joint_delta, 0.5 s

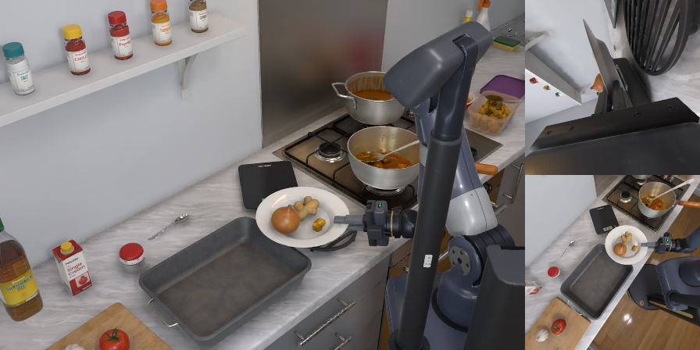R joints -29 44 143 132 85 -95, 251 294 103, 22 96 -17, -4 -16 -99, 5. Torso joints 534. Camera -913 396 1097, 81 6 -59, 6 -100 -3

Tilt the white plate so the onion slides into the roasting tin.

R292489495586510516495
